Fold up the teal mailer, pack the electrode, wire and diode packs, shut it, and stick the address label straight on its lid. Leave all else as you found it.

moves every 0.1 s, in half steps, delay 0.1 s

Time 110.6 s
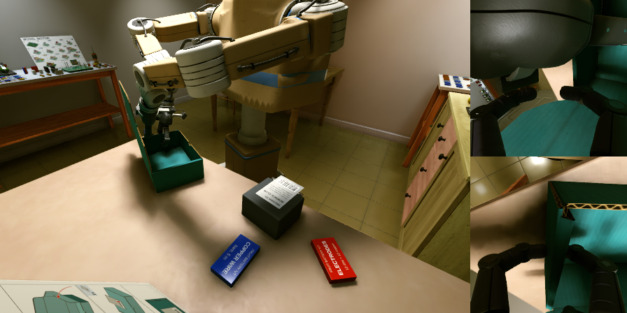C533 R431612438483597481551492414004t500491627i500512630e415520489 L417592437457574552527565429028t500522630i500478630e487525365

hold
Rt500512495i500473478
Ri500473477
Rt500513494i500472476
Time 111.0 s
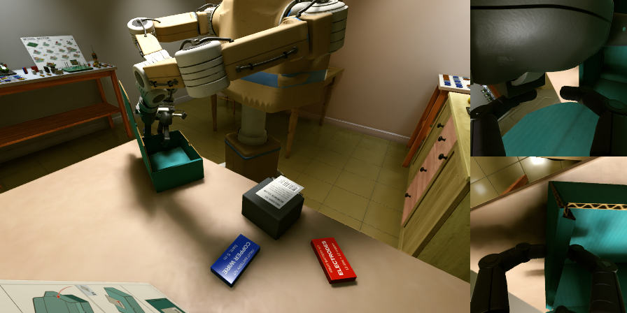C533 R431612438483597481551492415004t500491627i500512630e415520489 L417592438456573552526566429028t500522630i500478630e487526365

L503498497
hold
Ri500472474
hold
hold
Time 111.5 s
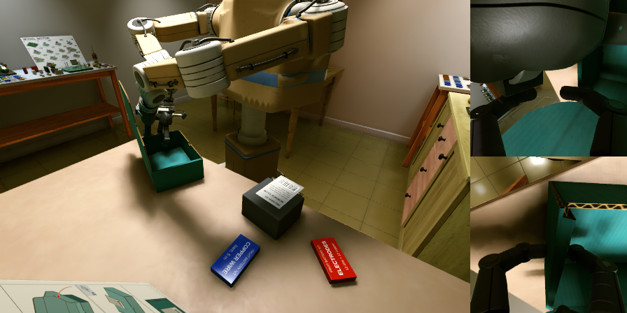C533 R431612438483597481551492415004t500491627i500512630e415520489 L417592437456573552526566429028t500522630i500478630e487526365

L508510500500498500500
L514520500
L511520497501498501500e504510496
L506514497
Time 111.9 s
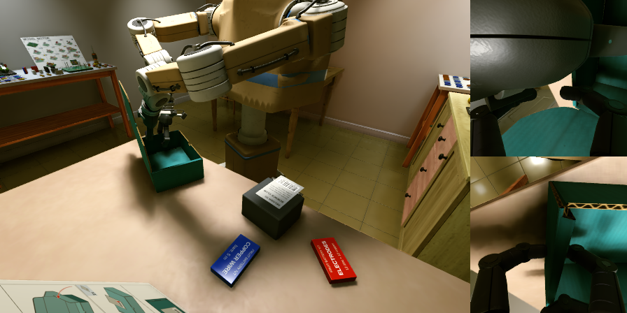C533 R431612438483597481551492415004t500491627i500512630e415520489 L418595437456573551527566430027t500521629i500478630e488528364

L507518496
Rt500512495i500472473 L507520496t500505503
R503504500 L505522494
R504510498 L504524496t500508506
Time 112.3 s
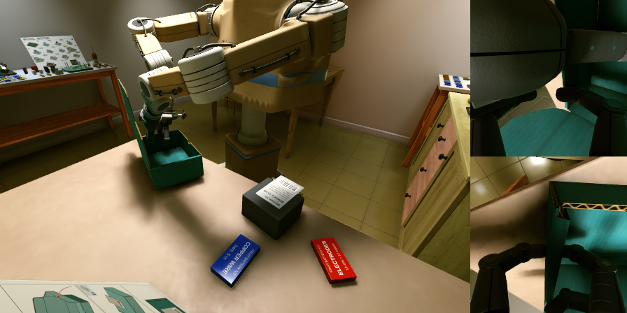C533 R431612438483597481551492414004t500491627i500512630e415520489 L419597436455573551527566430023t500517626i500478630e489528364

R504514498 L506526497t500511507
R503518500 L506528497t500514509
Rt500516491i500474481 L506528497t500517511
L506524500t500520513
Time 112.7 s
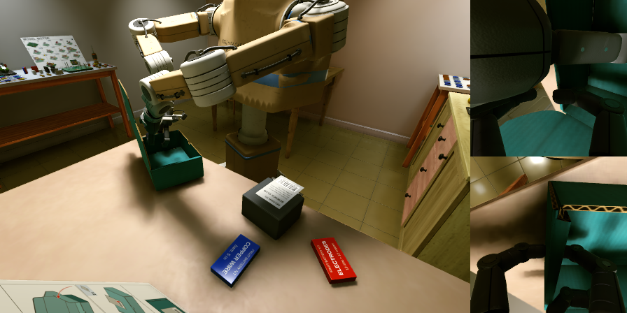C533 R431613438483596480551492414005t500490627i500511629e415520490 L419599435455573552527566430018t500513622i500478630e489530363

R503514503 Lt500523514
Lt500525514
Lt500528515
L504524501t500530515
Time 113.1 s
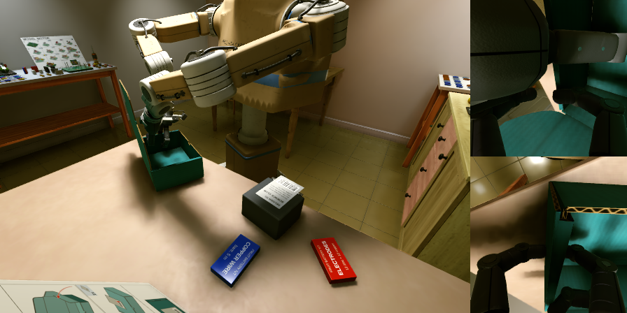C533 R431613438483596480551491415005t500491626i500512629e415521490 L419599435455573552527566430019t500513622i500478630e489530363

R504514501 L506528500t500530515
L506530500t500531515
Lt500532514
Lt500533514
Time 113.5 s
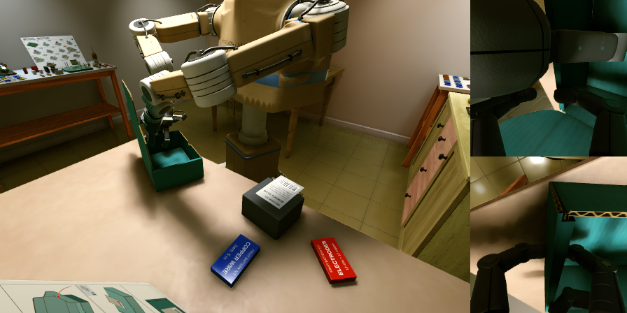C533 R431614438483596480551492415005t500491626i500512630e415521490 L420599435455573552527566430020t500514624i500478630e489530363

Lt500533514
Rt500512494i500478486 L504526501t500534514
R503510503t500504498i500492496 L502504504t500535514
R503506503t500499500i500501500 L502480507499500499500t500535513
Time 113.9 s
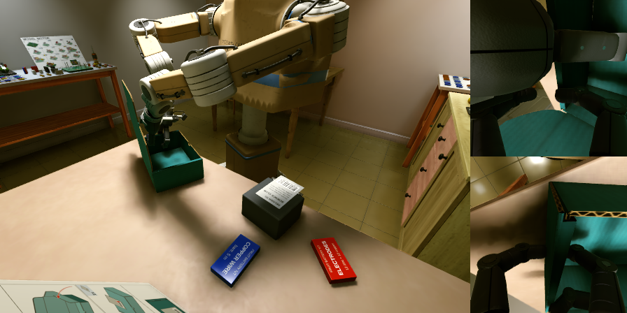C533 R431614438483596480551492415005t500491626i500512630e415521490 L420599435455573551527566430023t500517625i500478630e489530363

R503502503t500496501i500502500 L514472494494500497500t500532511
R503498503t500494501i500504500 L535472475491498495500
Rt500482503i500516501 L558470458486496492500t500492499
Rt500483504i500516501 L577474441478496488500t500476494e514448459
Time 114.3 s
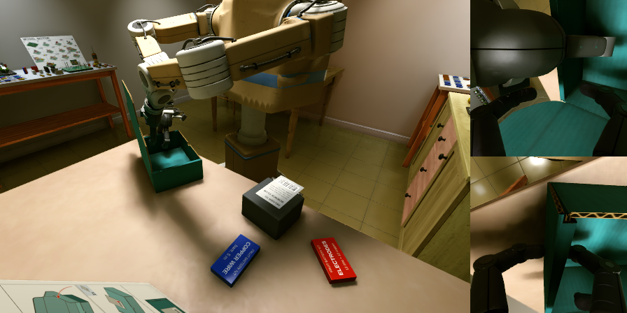C533 R431614438484597480551491415010t500488626i500514630e415521489 L422594433457577548530562427056t500550638i500478630e489525361

Rt500489503i500510501 L581482431474496487500t500476493
R501490501 L577488427475496485500t500486494
R501462501e496468499 L568490427478496485500
R501432501 L567492426480496487500t500498499
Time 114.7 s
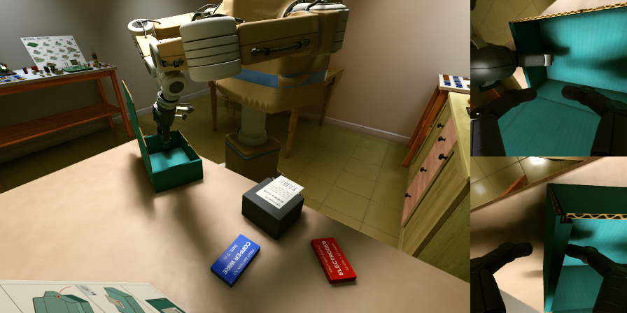C533 R431613438483597480551492415040t500472630i500528631e415521489 L440590417464588532538545419030t500524630i500478630e493515352

R504418507500498497500 L567492426478496488500
R506416511497498492500 L568492424478496488500
R505422518495498487500 L566492427480496487500e522466477
R505428521495498485500e493474534 L561492431480496487500e522466479
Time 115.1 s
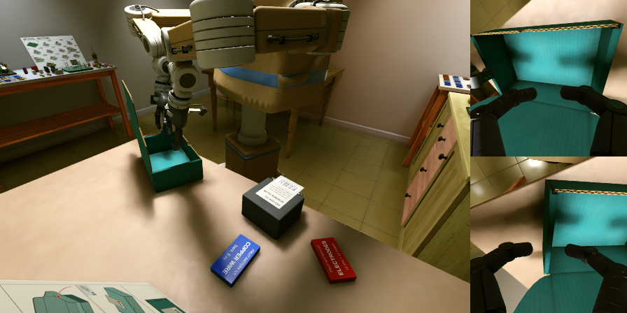C533 R432598439486597479552489415040t500472630i500528631e413509493 L452589403469593519542532415029t500523630i500478630e498509345

R505454515497498489500e490472543 L538494456486498492500
hold
hold
R503500503501500499500 L501498501
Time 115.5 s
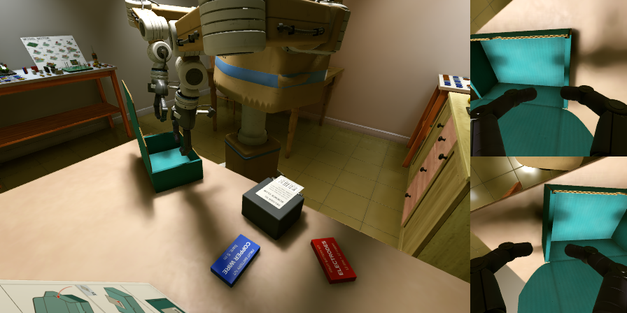C533 R432588442493597476552483416040t500472630i500528631e411503501 L460588393474596510545521413029t500523630i500478630e501504342

hold
hold
R503498500
hold
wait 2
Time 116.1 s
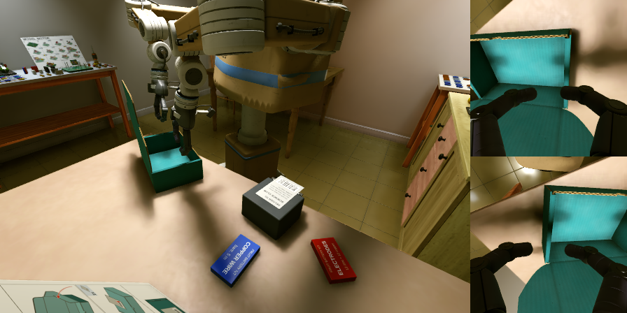C533 R432588442494597477552483416040t500472630i500528631e411503501 L460588393475596510545521413029t500523630i500478630e501504342

L500498503
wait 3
Lt500502502i500498502
Lt500511510i500488511
Lt500530517i500469517
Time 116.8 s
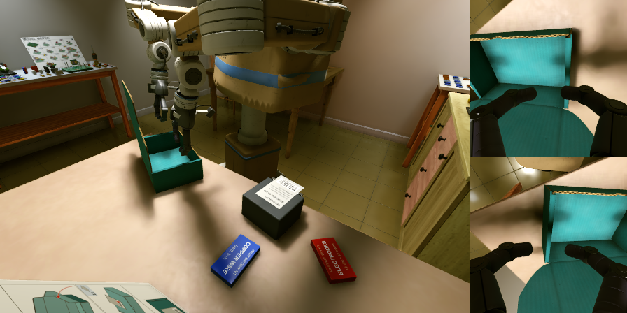C533 R432588442494597477552483416040t500472630i500528631e411503501 L460588393475596510545521413031t500524631i500476632e501504342

Lt500542514i500461514
Lt500534506i500466506
Lt500523499i500476500
Li500488498
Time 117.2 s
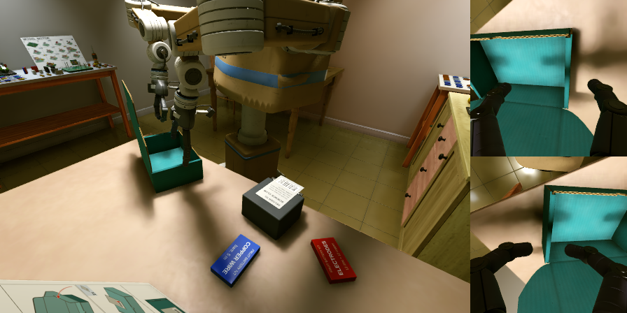C533 R432588442494597477552483416040t500472630i500528631e411503501 L460588393475596510545521413116t500567648i500434648e501504342

Li500495499
hold
Rt500498503i500502502
Rt500489510i500511510
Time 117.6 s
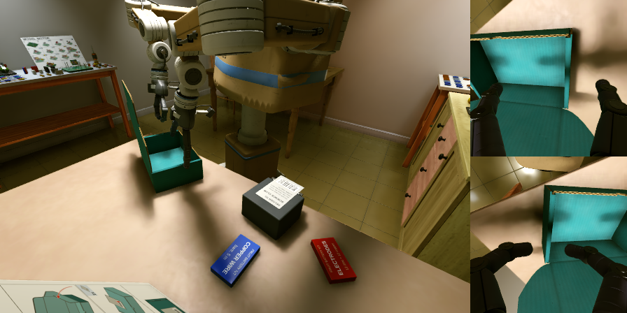C533 R432588442494597477552483416040t500472630i500528631e411503501 L460588393475596510545521413126t500575646i500426647e501504342

Rt500475516i500528516
Rt500462513i500534513
Rt500470506i500529506
Rt500481500i500520500
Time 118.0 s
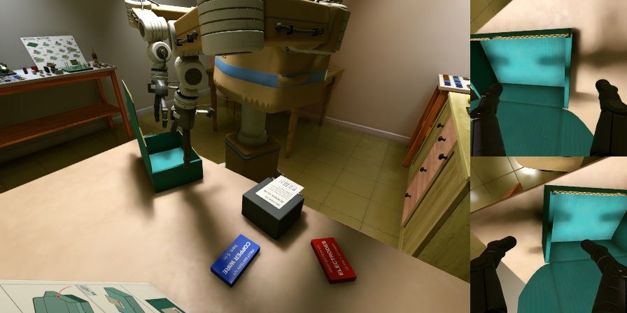C533 R432588442494597477552483416104t500439647i500560647e411503501 L460588393475596510545521413126t500575646i500426647e501504342

Rt500491499
hold
hold
R498492493506510503500t500512500i500488500 L505452489
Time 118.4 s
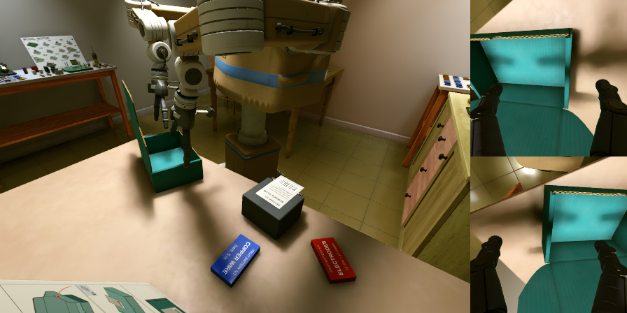C533 R432588442494597477552483416126t500426646i500574646e411503501 L460588393475596510545521413126t500575646i500426647e501504342

R495486487510518504500e515474454 L508410477
R498486487507514504500t500510499i500489500 L510404474e532428489
Rt500507499i500489499 L508424480e530430495
Rt500506500i500489500 L503456491e517458499
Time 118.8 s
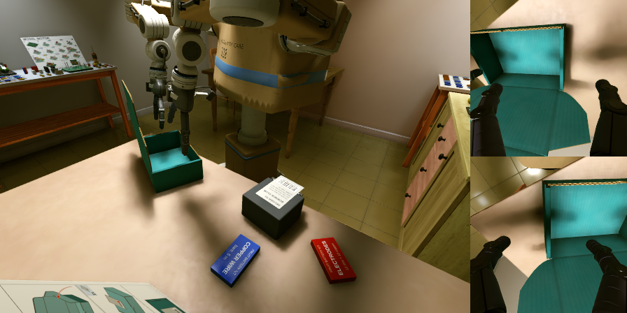C533 R431587440490598482544488411106t500438646i500561647e413499494 L461573389474596510545521413126t500575646i500426647e506494340

Rt500506500i500488500 Le506488500
Rt500506500i500495500
Rt500507500i500495500
Rt500503500i500499500
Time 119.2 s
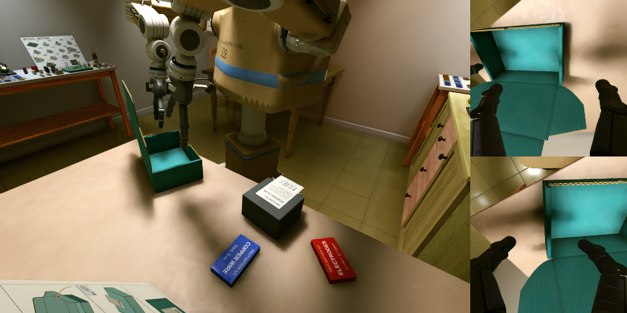C533 R431587440490598482544488411086t500447646i500550647e413499494 L461569388475596510545521413126t500575646i500426647e508489340

Rt500504501i500485500
Rt500502500i500499500 B500500502
Ri500499500 B500501509
R501498501t500502499i500506500 B501503520
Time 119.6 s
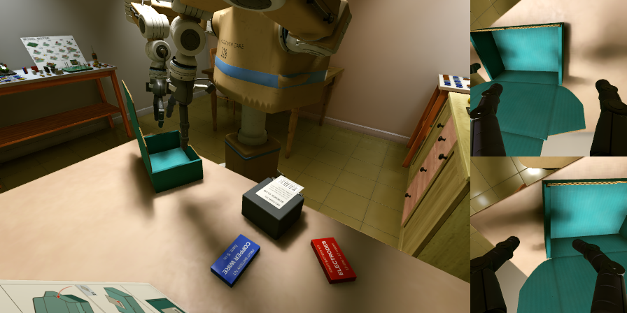C533 R431587440490598482545488411075t500451647i500543647e413499494 L461569388475596510546521414126t500575646i500426647e509489340

B501505533
B501506544
B502508554
B502509563
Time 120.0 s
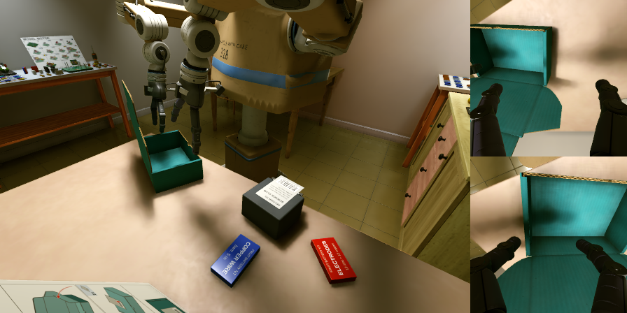C533 R434587428492598481554488417078t500453646i500547647e411499482 L470569380474596507555521419126t500575646i500426647e520489337

B502510570
B502511575
B502512577
B502512579
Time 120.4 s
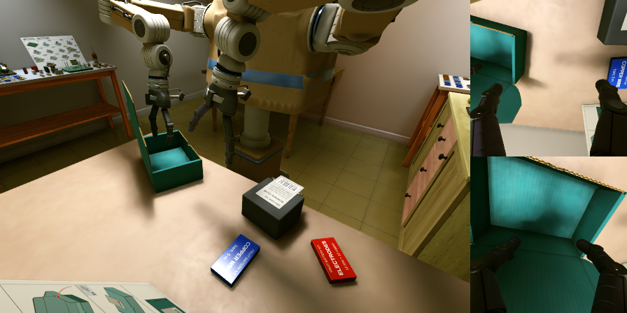C533 R443587409495598480568488428078t500453646i500547647e409499455 L486569368473596502569521430126t500575646i500426647e546489335

B502511576
B502511574
B502510569
B502509561
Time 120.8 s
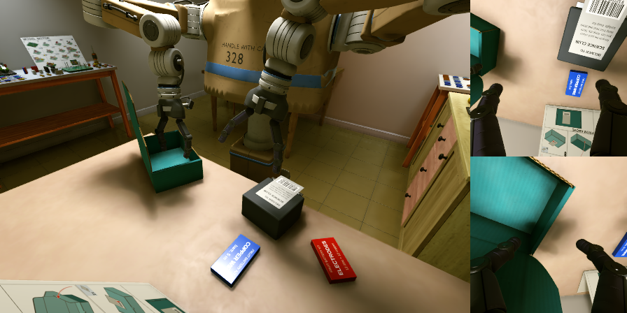C533 R460587385501598479584488448078t500453646i500547647e415499425 L513569357473596495584521450126t500575646i500426647e575489339

B501508554
B501506543
B501504532
B501503520
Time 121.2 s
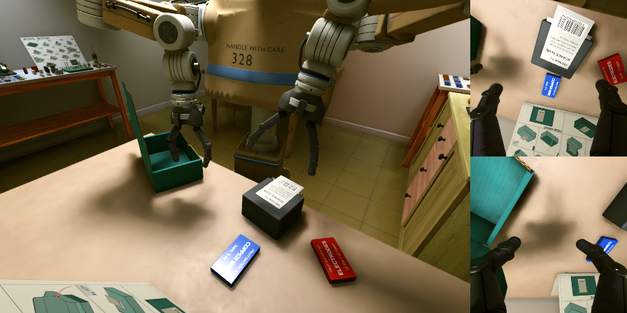C533 R473587374504598480591489461078t500453646i500547647e423499405 L529569353474596491590521463126t500575646i500426647e595489346

B500501509
B501501508
B502501517
B504502529
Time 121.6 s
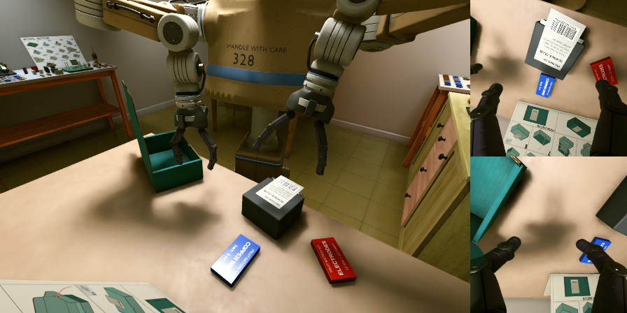C533 R475587372504598480592488464078t500453646i500547647e425499400 L532569353475596490592521466126t500575646i500426647e600489349

B505504541
B506505552
B507505560
B508506568
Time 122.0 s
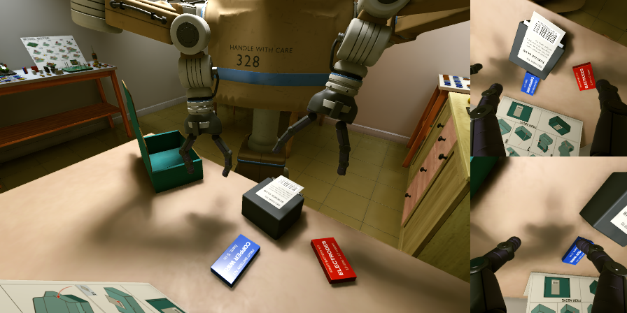C533 R487587362507598481597488477078t500453646i500547647e432499386 L546569351476596487596521479126t500575646i500426647e611489355

B508507572
B509507578
B509507578
B509507578
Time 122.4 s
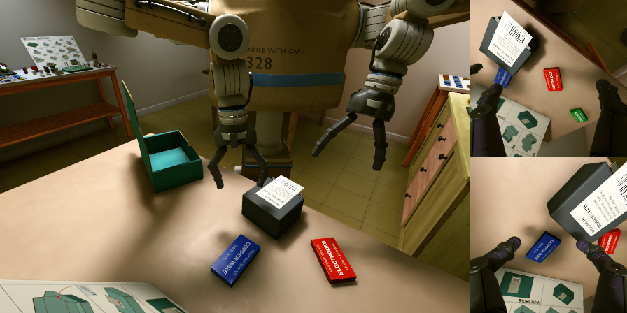C533 R508587350511598483599488499078t500453646i500547647e449499362 L568569353480596482598521500126t500575646i500426647e631489370

B509507575
B509507572
B507506564
B506505556
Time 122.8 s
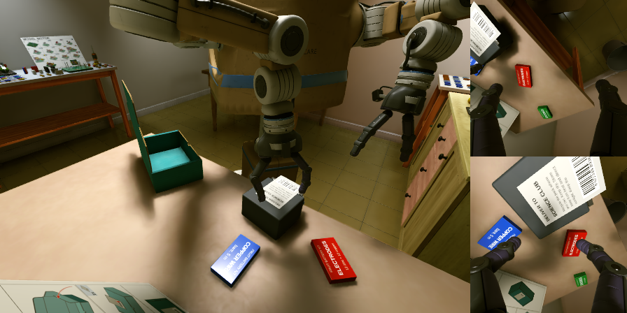C533 R532587343515598486597488520078t500453646i500547647e472499341 L590569359484596478595521522126t500575646i500426647e647489390

B506504547
B505503536
B503502524
B501501513
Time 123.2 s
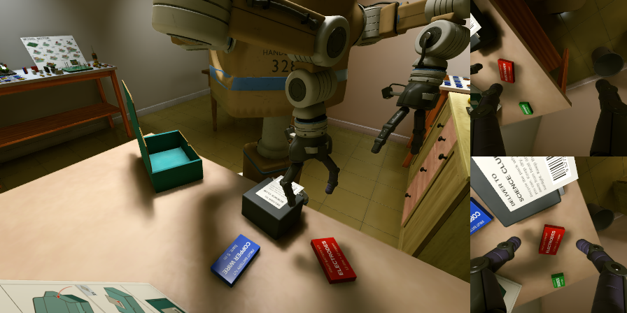C533 R546587342516598488594488533078t500453646i500547647e488499331 L601569364487596476592521534126t500575646i500426647e655489404

hold
hold
hold
hold
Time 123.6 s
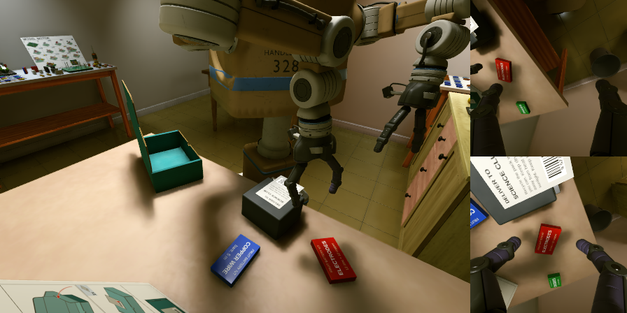C533 R547587342517598488593488534078t500453646i500547647e491499330 L602569365487596476591521535126t500575646i500426647e656489407

hold
hold
R517512464497512506500
R539530427495524511500
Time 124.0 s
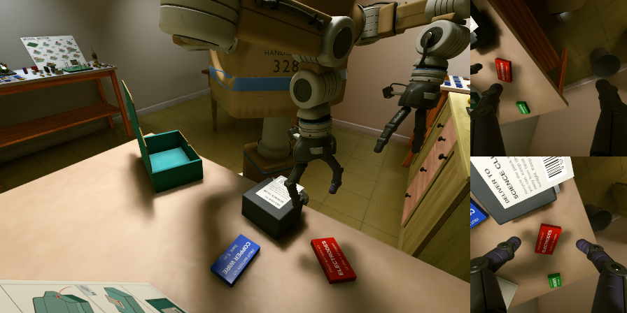C533 R547587341516598487594489533078t500453646i500547647e491499330 L602569365487596476591521535126t500575646i500426647e656489407

R548546419495528514500
R549554433498528514500
R530536462497518509500
hold
